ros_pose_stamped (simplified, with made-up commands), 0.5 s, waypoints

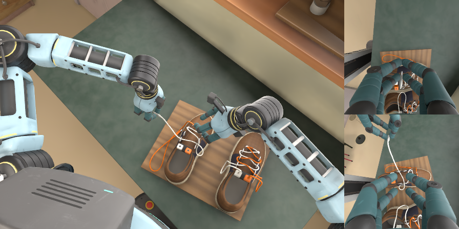R 413 -39 269, -9 56 -82, 97 -12 -19, 16, tips 19 -16 131, 19 16 131, -19 16 131, -19 -16 131. L 389 135 251, -3 6 -100, 100 -7 -3, 0, tips 18 7 131, 19 -6 130, -19 -10 131, -19 9 131. Base. Camera 149 -127 1025, 31 23 -92, 48 -88 -6
right_pose: {position: {x: 0.4130, y: -0.0395, z: 0.2692}, orientation: {x: -0.735, y: -0.610, z: -0.149, w: 0.256}}
right_gripper: {position: 0.0161}
right_thumb: {thumb_x: 0.0186, thumb_y: -0.0162, thumb_z: 0.1310}
right_index: {index_x: 0.0186, index_y: 0.0162, index_z: 0.1314}
right_middle: {middle_x: -0.0186, middle_y: 0.0162, middle_z: 0.1314}
right_ring: {ring_x: -0.0186, ring_y: -0.0162, ring_z: 0.1313}
left_pose: {position: {x: 0.3893, y: 0.1350, z: 0.2508}, orientation: {x: -0.732, y: -0.680, z: -0.009, w: 0.030}}
left_gripper: {position: 0.0000}
left_thumb: {thumb_x: 0.0182, thumb_y: 0.0073, thumb_z: 0.1306}
left_index: {index_x: 0.0186, index_y: -0.0063, index_z: 0.1305}
left_middle: {middle_x: -0.0186, middle_y: -0.0096, middle_z: 0.1315}
left_ring: {ring_x: -0.0186, ring_y: 0.0092, ring_z: 0.1310}
base: {forward: 0.0000, left: 0.0000, turn_left: 0.000}

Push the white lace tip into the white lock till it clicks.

right_pose: {position: {x: 0.3949, y: 0.0302, z: 0.3163}, orientation: {x: -0.808, y: -0.473, z: -0.248, w: 0.251}}
right_gripper: {position: 0.0163}
right_thumb: {thumb_x: 0.0187, thumb_y: -0.0164, thumb_z: 0.1310}
right_index: {index_x: 0.0186, index_y: 0.0163, index_z: 0.1314}
right_middle: {middle_x: -0.0186, middle_y: 0.0163, middle_z: 0.1313}
right_ring: {ring_x: -0.0186, ring_y: -0.0163, ring_z: 0.1312}
left_pose: {position: {x: 0.4135, y: 0.1543, z: 0.2957}, orientation: {x: -0.790, y: -0.592, z: -0.043, w: -0.154}}
left_thumb: {thumb_x: 0.0182, thumb_y: 0.0062, thumb_z: 0.1302}
left_index: {index_x: 0.0186, index_y: -0.0040, index_z: 0.1294}
left_middle: {middle_x: -0.0186, middle_y: -0.0044, middle_z: 0.1292}
left_ring: {ring_x: -0.0186, ring_y: 0.0041, ring_z: 0.1290}
